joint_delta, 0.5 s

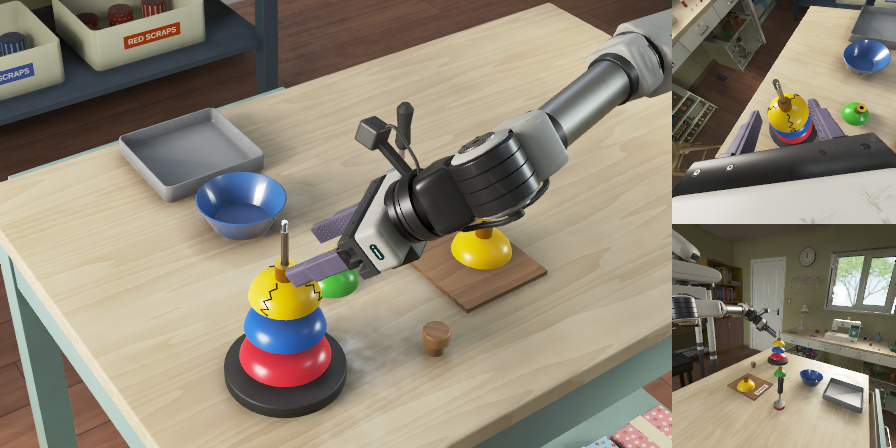R joints 23 103 -83 138 -126 69 78, 572 366 185, 52 58 -63, 74 -67 0, 65. Torso joints 663. Base. Camera -221 695 883, 72 -32 -61, -39 -92 2

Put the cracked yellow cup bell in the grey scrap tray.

R474480459463460485495473 B500500500
